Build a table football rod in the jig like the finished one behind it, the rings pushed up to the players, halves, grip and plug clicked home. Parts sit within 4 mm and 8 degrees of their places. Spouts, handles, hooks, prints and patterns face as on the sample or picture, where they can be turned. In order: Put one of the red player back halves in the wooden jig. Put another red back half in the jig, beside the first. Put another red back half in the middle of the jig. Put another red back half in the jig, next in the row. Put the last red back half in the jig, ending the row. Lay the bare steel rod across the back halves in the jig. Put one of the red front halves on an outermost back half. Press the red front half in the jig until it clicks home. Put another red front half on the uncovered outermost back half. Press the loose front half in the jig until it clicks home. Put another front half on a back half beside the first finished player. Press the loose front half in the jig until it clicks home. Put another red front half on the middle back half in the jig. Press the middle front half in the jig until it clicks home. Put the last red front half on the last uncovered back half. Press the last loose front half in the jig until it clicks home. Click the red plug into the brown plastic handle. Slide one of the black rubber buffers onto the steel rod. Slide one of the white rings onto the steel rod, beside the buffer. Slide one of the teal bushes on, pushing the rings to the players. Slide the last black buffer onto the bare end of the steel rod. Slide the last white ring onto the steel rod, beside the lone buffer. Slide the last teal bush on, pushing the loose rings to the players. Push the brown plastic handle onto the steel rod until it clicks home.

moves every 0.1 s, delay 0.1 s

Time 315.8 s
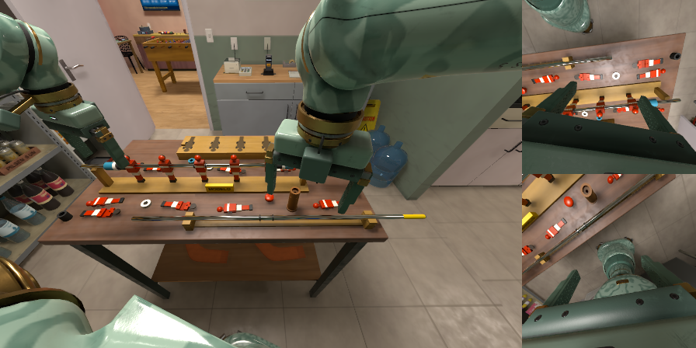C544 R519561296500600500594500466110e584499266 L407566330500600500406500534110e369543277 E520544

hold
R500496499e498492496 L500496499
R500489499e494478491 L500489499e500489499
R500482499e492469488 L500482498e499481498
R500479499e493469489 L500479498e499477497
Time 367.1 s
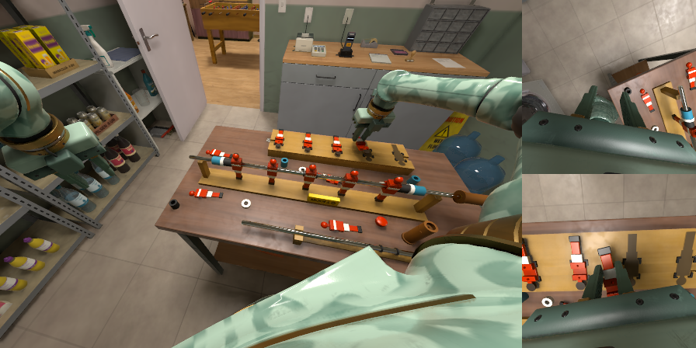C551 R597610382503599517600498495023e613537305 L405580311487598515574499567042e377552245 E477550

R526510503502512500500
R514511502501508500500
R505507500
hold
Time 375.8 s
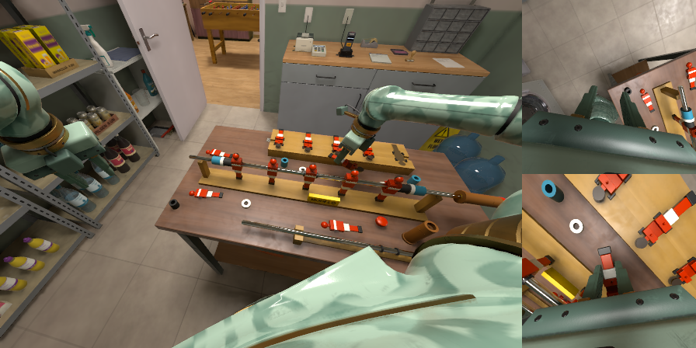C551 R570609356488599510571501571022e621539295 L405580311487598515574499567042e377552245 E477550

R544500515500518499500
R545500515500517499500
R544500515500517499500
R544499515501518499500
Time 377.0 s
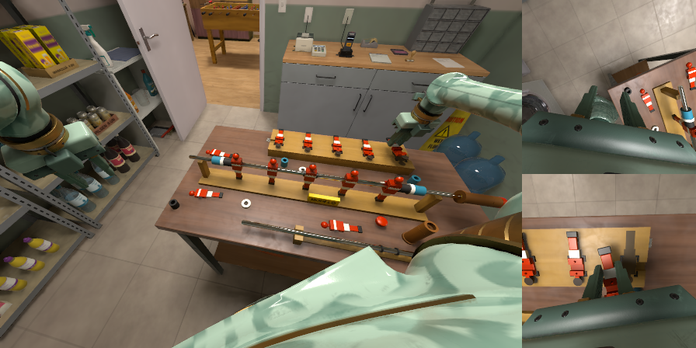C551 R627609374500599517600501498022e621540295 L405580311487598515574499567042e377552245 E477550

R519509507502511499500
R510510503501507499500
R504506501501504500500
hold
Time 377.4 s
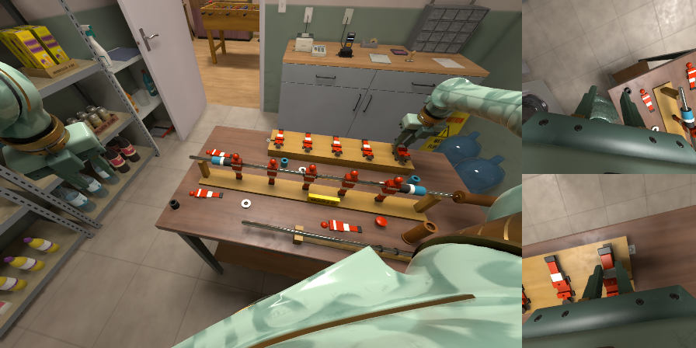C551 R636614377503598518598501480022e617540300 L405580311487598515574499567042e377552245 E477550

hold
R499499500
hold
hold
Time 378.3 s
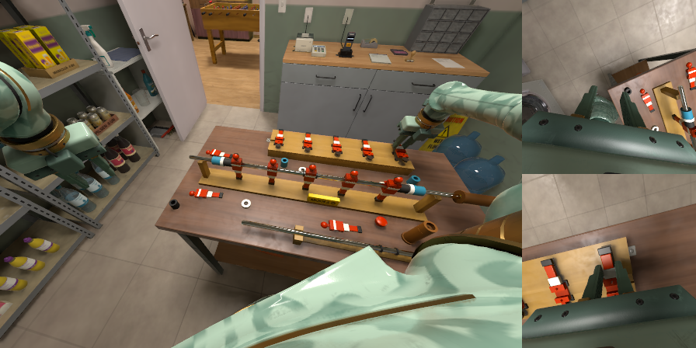C551 R636616378504598519598500480022e617541300 L405580311487598515574499567042e377552245 E477550

R500502500501500500500
hold
R500499499
R500499499
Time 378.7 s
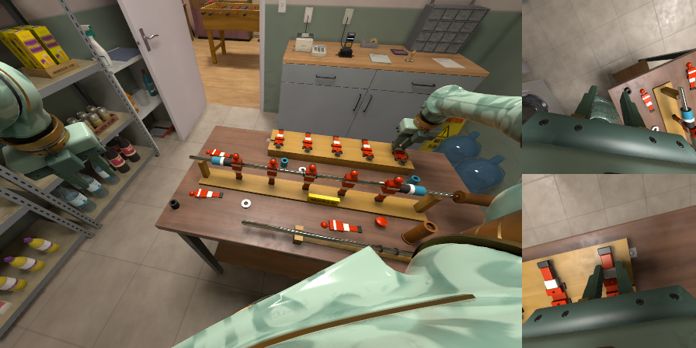C551 R636618378504598520598500480022e617541301 L405580311487598515574499567042e377552245 E477550

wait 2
R500500499
R501501498
R501502498
R500503499
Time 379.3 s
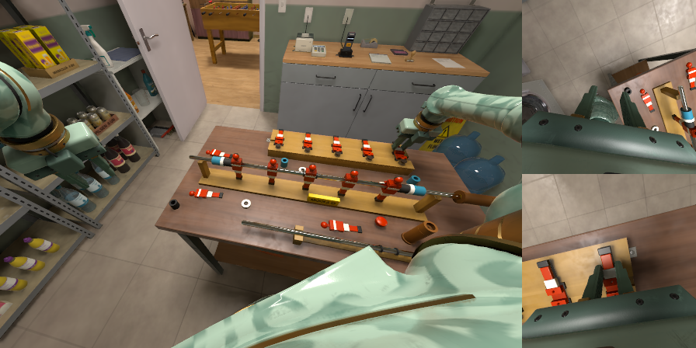C551 R637618378504598520598500480022e617541300 L405580311487598515574499567042e377552245 E477550

R500502501
R500501501
R500500501
R500500501500500500512
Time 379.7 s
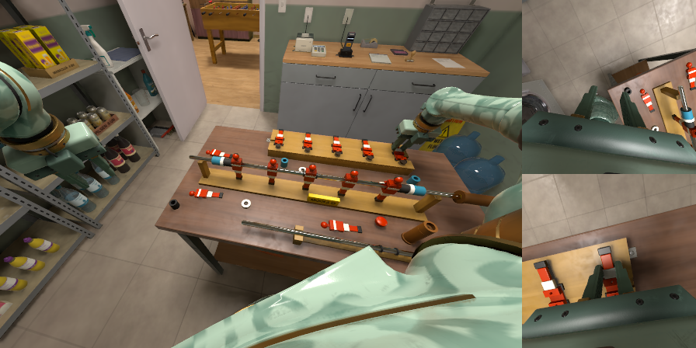C551 R637619378504598520598500480022e616542301 L405580311487598515574499567042e377552245 E477550

hold
R500500501
hold
hold
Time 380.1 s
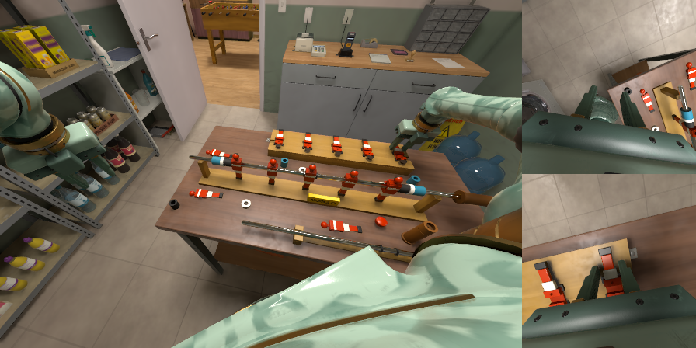C551 R637619378504598520598500480034e616542301 L405580311487598515574499567042e377552245 E477550

hold
R501490499
R501481500
R500476500
R500477499
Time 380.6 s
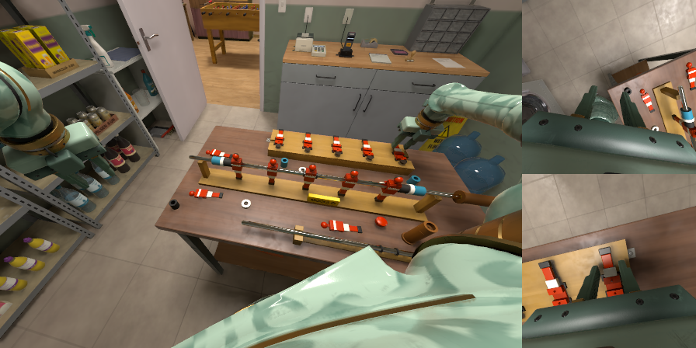C551 R637615378504598520598500480034e617541300 L405580311487598515574499567042e377552245 E477550

R500486499
hold
R500499500
hold
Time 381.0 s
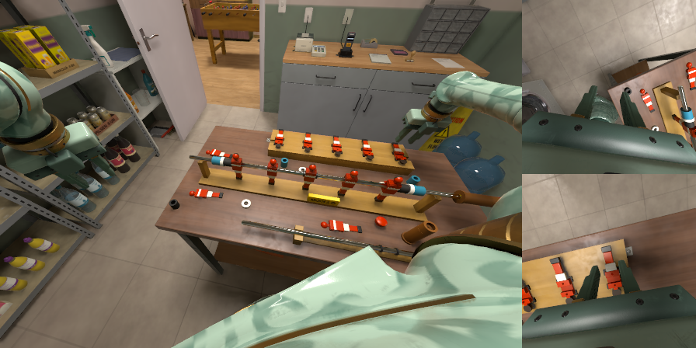C551 R637609378504598520598500480034e618539299 L405580311487598515574499567042e377552245 E477550

hold
B502504500
B507510500
B512516500
R497499501500500499500 B516523500
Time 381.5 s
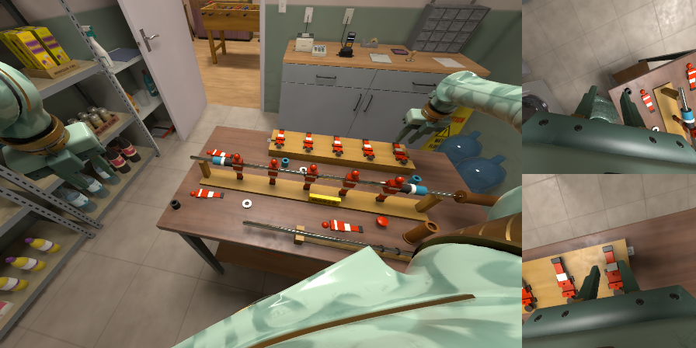C551 R637609378504598520598501480034e617539299 L404580311487598515574500567042e376552245 E477550

B520529500
R499499499 B523533499
B525536499
B526538500
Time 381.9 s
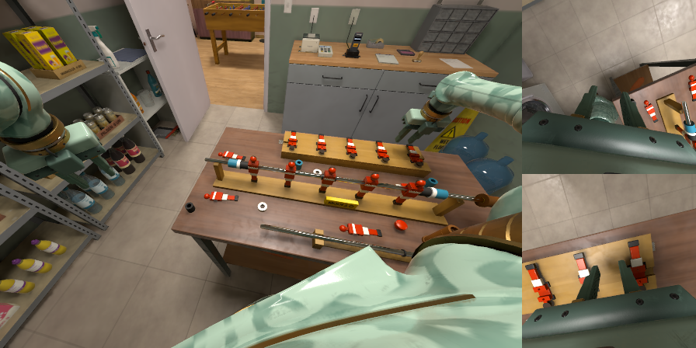C551 R637609379504598520598500480034e615539299 L404580311487598515574499567042e374552246 E477550

B527539500
B526538500
B525537500
B523533500
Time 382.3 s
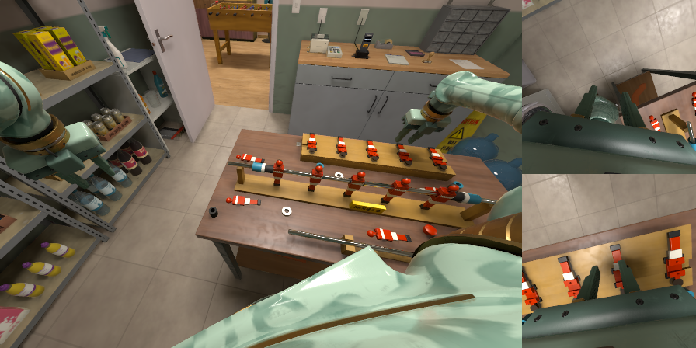C551 R637609378505598520598500480034e618539299 L405580311487598515574499567042e377552245 E477550

B521529499
B517524499
B512518500
B507511500
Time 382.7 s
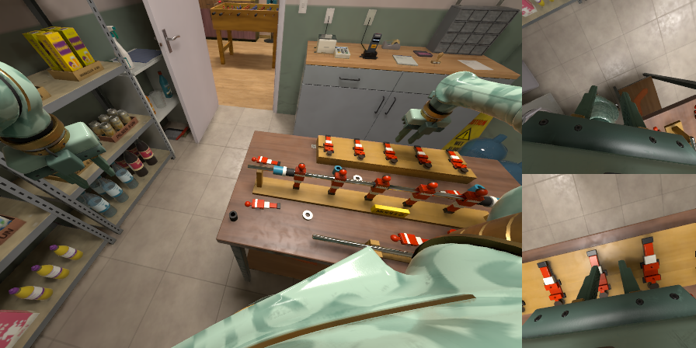C551 R637609378505598520598500480034e619539298 L405580311487598515574499567042e377552245 E477550

hold
hold
hold
hold
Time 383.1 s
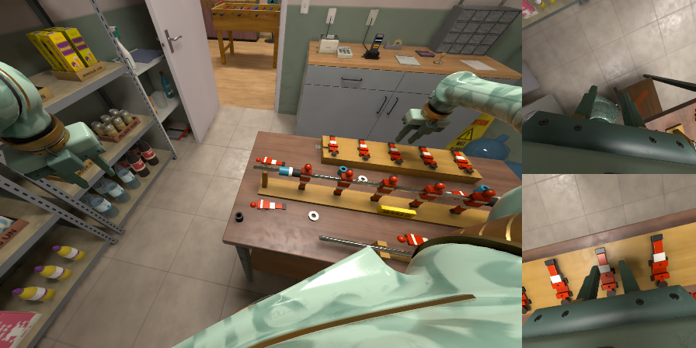C551 R637609378505598520598500480034e618539299 L405580311487598515574499567042e377552245 E477550

hold
hold
hold
Re500505499
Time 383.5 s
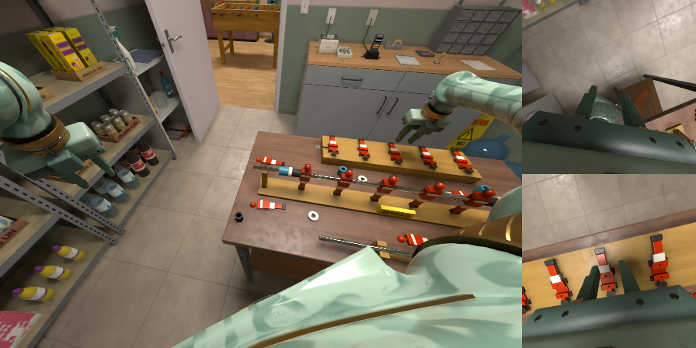C551 R637609378505598520598500480034e618539299 L405580311487598515574499567042e377552245 E477550

hold
R500500499e500508498
Re501508498
hold
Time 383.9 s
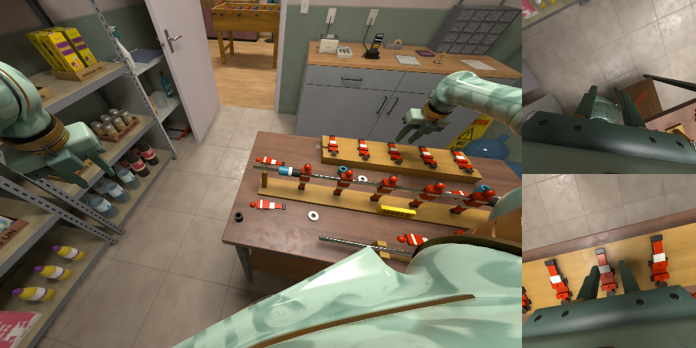C551 R637609379504598520598500480034e618541298 L405580311487598515574499567042e377552245 E477550

Re500506499
hold
Re500507499
hold
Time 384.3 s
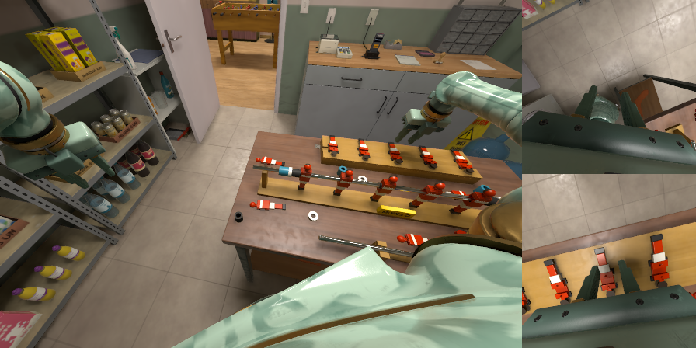C551 R637609378505598520598499480034e619544298 L405580311487598515574499567042e377552245 E477550

R500501499e500508499
Re500509499
hold
Re499509499
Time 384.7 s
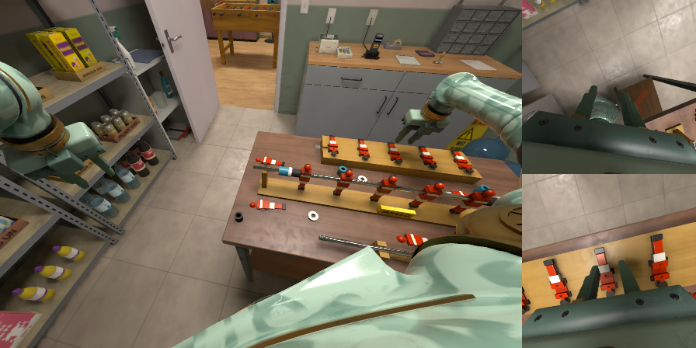C551 R637609378505598520598499480034e619547297 L405580311487598515574499567042e377552245 E477550

Re498513499
R501500499e498513499
Re498511500
Re497513501
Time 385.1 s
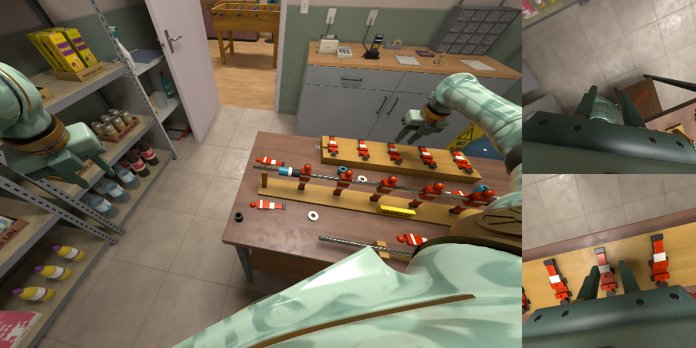C551 R637609378505598520598499480034e618552297 L405580311487598515574499567042e377552245 E477550

Re495516501
Re493518502
Re491519503
Re490520504
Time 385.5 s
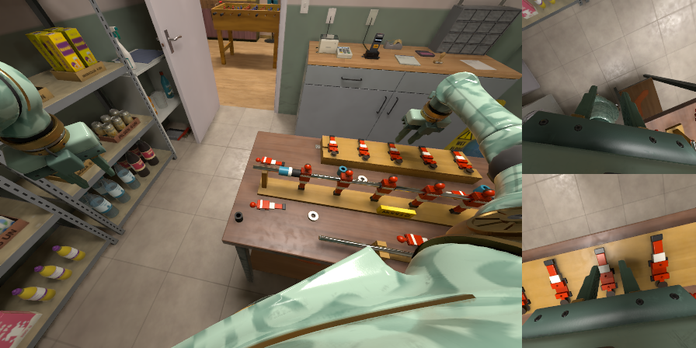C551 R637609378504598520598500480034e616558297 L405580311487598515574499567042e377552245 E477550

R500494500500502500500e492513504
R500486500500504501500e497501503
R500473498501508502500e503492501
R501460495501512502500
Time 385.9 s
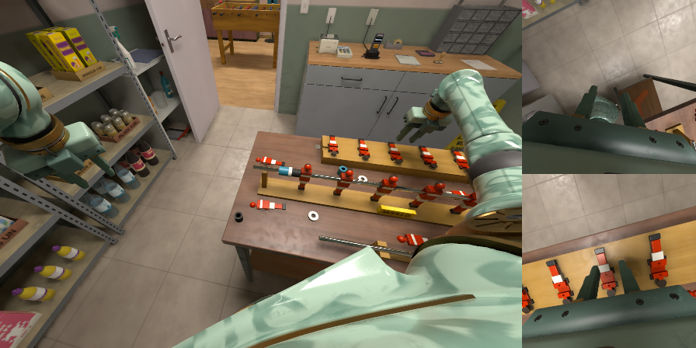C551 R637606378504598520597500477034e613563299 L405580311487598515574499567042e377552245 E477550

R502457486500515503500
R503461475500517504500e518487481
R503472466500517504500e519497472
R503485461500515503500e514511471
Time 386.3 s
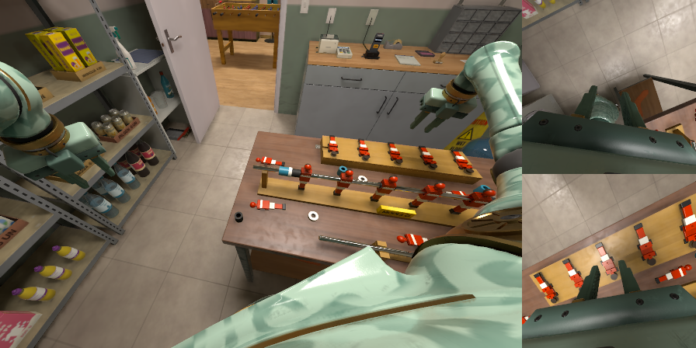C551 R638590373505598520590505457034e619557294 L405580311487598515574499567042e377552245 E477550

R504493458500514503500e510520469
R506497452500514504500
R507499446500515504500
R508500443500515503500e511511452
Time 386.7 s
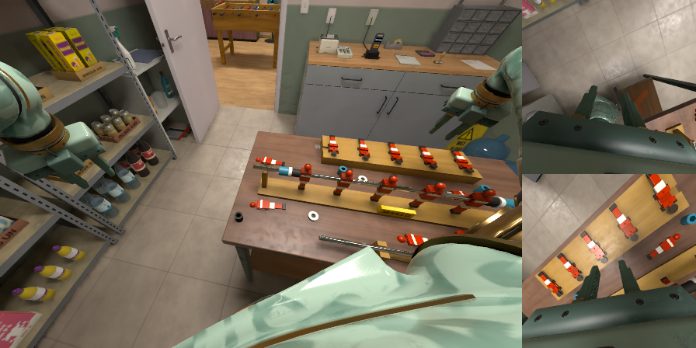C551 R639585355504598521579509439034e623565280 L405580311487598515574499567042e377552245 E477550

R507501442499516503500e514499444
R506500443499516504500e511494443
R506499444499515504500e505497447
R506500444499515504500e499502449
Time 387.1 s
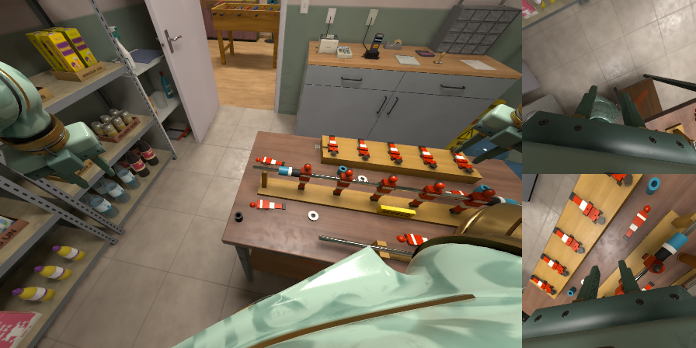C551 R642585331505598521562513423034e627568258 L405580311487598515574499567042e377552245 E477550

R506501444500515503500e495502450
R506500444500515503500e492500450
R506500443500516504500e489499451
R506501444500516504500e486498453
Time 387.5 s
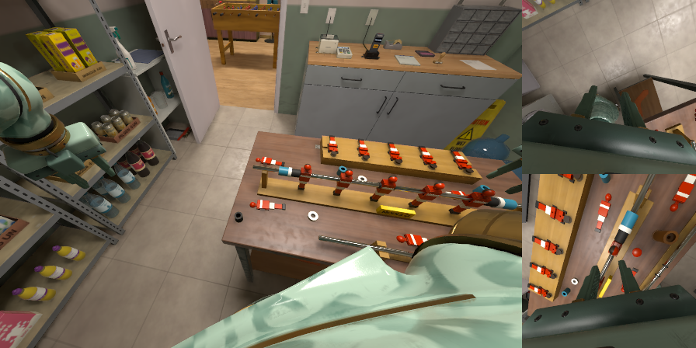C551 R644585308505598520543516411034e625569236 L405580311487598515574499567042e377552245 E477550

R506501445500515504500e483497454
R506505445500516504500e479502459
R505511447500517504500e475508463
R504523457500518504500e473517473
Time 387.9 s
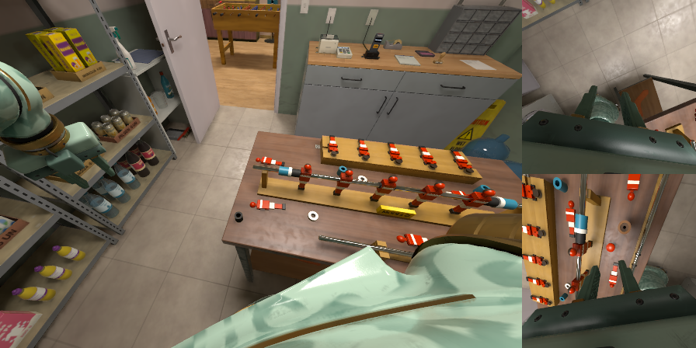C551 R647586284505598520520519404034e617569217 L405580311487598515574499567042e377552245 E477550

R503534469500518504500e472528486
R502543481500517504500
R501546492500515504500e477531503
R500538498500511503500e482523503
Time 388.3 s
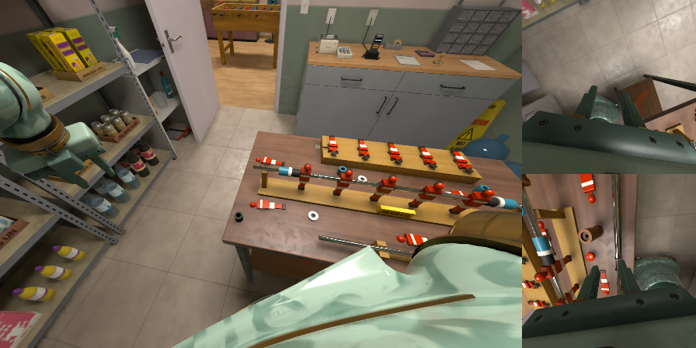C551 R648599270505598520493520402034e606581211 L405580311487598515574499567042e377552245 E477550

R500526499500507501500e487518506
R500513499500504500500
hold
hold
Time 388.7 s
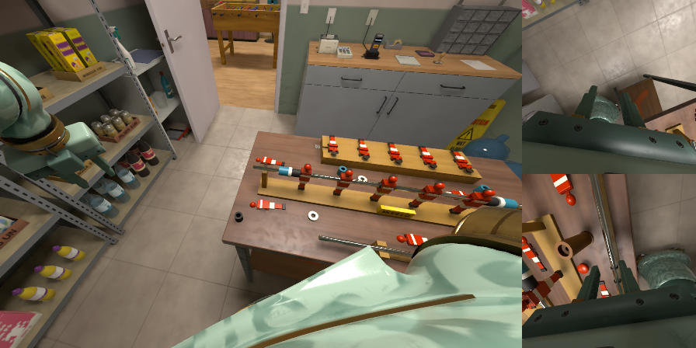C551 R649611270504598519481520404034e600589213 L405580311487598515574499567042e377552245 E477550

hold
hold
R500508501e497503501
R500518502e494507502
R500523502e490513506
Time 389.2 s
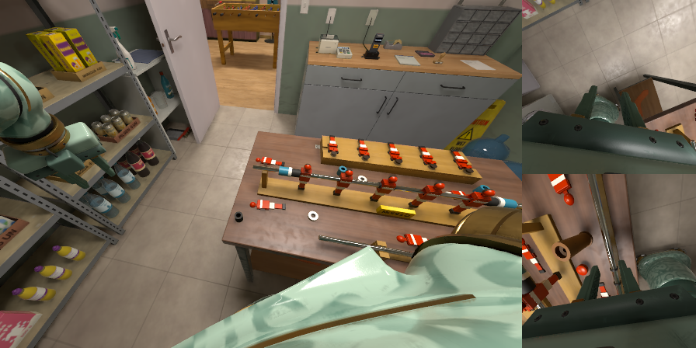C551 R649614270504598519481520404034e599589213 L405580311487598515574499567042e377552245 E477550

R499522502e488516509
R499516500e490513509
R500510499
hold
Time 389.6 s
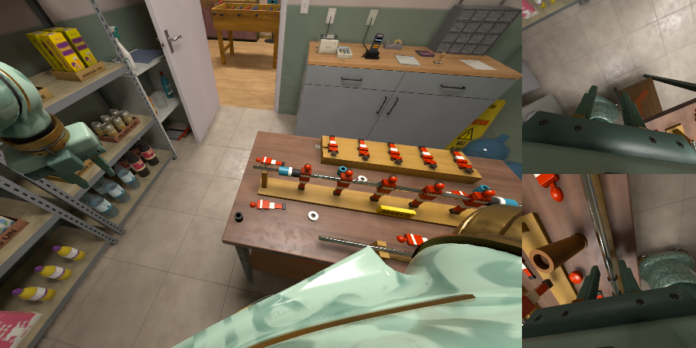C551 R648622270504598519481520404034e595595216 L405580311487598515574499567042e377552245 E477550

R500501500
hold
R500500500500500500466
hold
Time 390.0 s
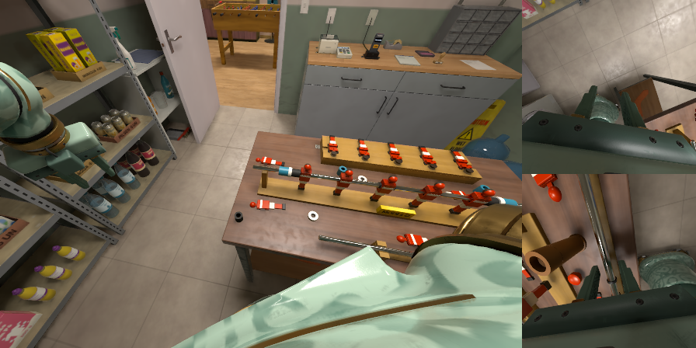C551 R648623270504598519481520404032e594596216 L405580311487598515574499567042e377552245 E477550

hold
hold
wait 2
R500490500
R500479500
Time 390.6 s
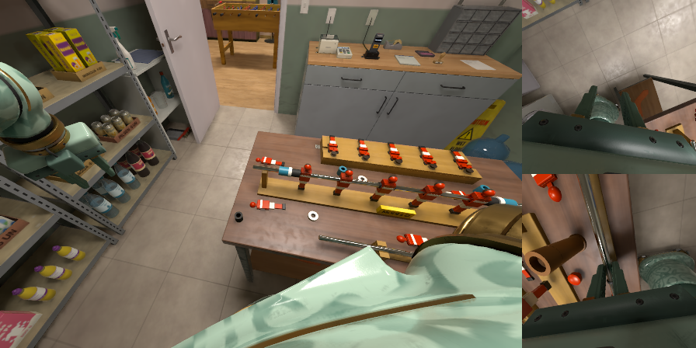C551 R648623270504598519480520404013e594596216 L405580311487598515574499567042e377552245 E477550

R500465500e520473485
R500453499e524463482
R500446499e526455482
R501445500e525452485
